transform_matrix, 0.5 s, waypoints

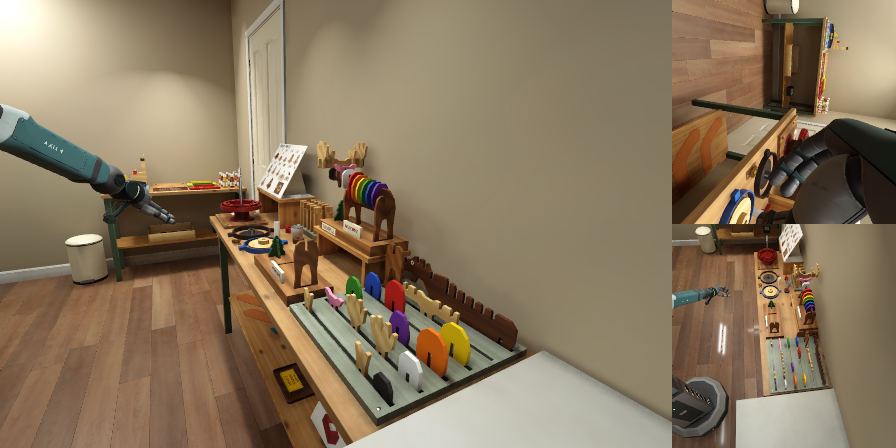R 357 -708 986, -27 -71 -66, 94 -35 -1, 25, tips 15 27 124, 24 66 125, 6 67 126. Base. Camera -625 -172 1254, 53 -81 -26, -83 -55 3
matrix: 0.225 0.937 -0.266 0.357 0.617 -0.348 -0.706 -0.708 -0.754 -0.006 -0.657 0.986; gripper: 0.025; thumb: 0.015 0.027 0.124; index: 0.024 0.066 0.125; middle: 0.006 0.067 0.126
base: 0.000 0.000 0.000

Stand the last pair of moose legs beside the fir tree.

matrix: 0.221 0.939 -0.264 0.357 0.618 -0.344 -0.706 -0.709 -0.754 -0.007 -0.657 0.986
base: 0.125 -0.013 -0.224
